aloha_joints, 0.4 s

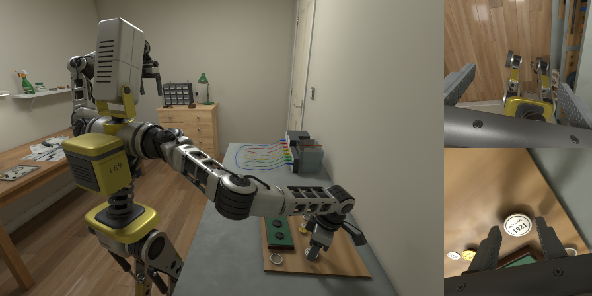R joints 106 117 -116 70 -84 84 -134, 125 -669 34, 1 19 -98, -100 5 -1, 47. L joints 155 31 -120 87 -38 103 -132, 368 166 453, 0 0 -100, 0 -100 0, 110. Torso joints 443. Base. Camera -421 -664 591, 81 45 -39, 47 -88 -4
[2.699, 0.546, -2.091, 1.527, -0.669, 1.800, -2.311, 1.00, 1.848, 2.038, -2.024, 1.216, -1.471, 1.465, -2.335, 0.43, 0.443, 0.000, 0.000, 0.000]

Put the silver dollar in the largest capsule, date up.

[2.699, 0.545, -2.091, 1.527, -0.670, 1.800, -2.311, 1.00, 1.855, 2.033, -2.051, 1.206, -1.464, 1.446, -2.340, 0.43, 0.443, 0.000, 0.000, 0.000]
